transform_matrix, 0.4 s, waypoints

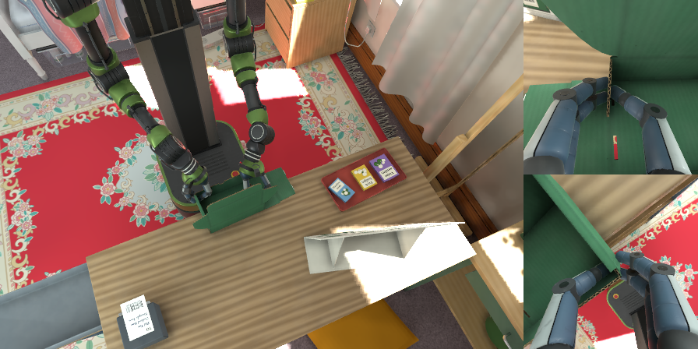R 471 -103 895, 32 -14 -94, -51 -86 -5, 1, tips 0 -5 142, 12 15 147, -12 9 144. L 558 104 894, 78 -3 -63, -6 -100 -3, 0, tips 0 5 144, 12 -9 146, -12 -8 147. Base. Camera 1025 -110 2198, -38 18 -91, 40 92 1
right matrix: 0.797 -0.515 0.315 0.471 -0.498 -0.856 -0.138 -0.103 0.341 -0.047 -0.939 0.895; gripper: 0.001; thumb: 0.000 -0.005 0.142; index: 0.012 0.015 0.147; middle: -0.012 0.009 0.144
left matrix: 0.623 -0.065 0.779 0.558 -0.067 -0.997 -0.029 0.104 0.779 -0.034 -0.626 0.894; gripper: 0.000; thumb: 0.000 0.005 0.144; index: 0.012 -0.009 0.146; middle: -0.012 -0.008 0.147
base: 0.000 0.000 0.000

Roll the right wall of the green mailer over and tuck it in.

right matrix: 0.885 -0.414 0.213 0.475 -0.400 -0.910 -0.107 -0.109 0.239 0.010 -0.971 0.897; gripper: 0.017; thumb: 0.000 -0.019 0.143; index: 0.012 0.024 0.146; middle: -0.012 0.020 0.145
left matrix: 0.640 -0.070 0.765 0.556 -0.069 -0.997 -0.033 0.103 0.765 -0.031 -0.643 0.880; thumb: 0.000 -0.017 0.131; index: 0.012 0.012 0.137; middle: -0.012 0.011 0.136
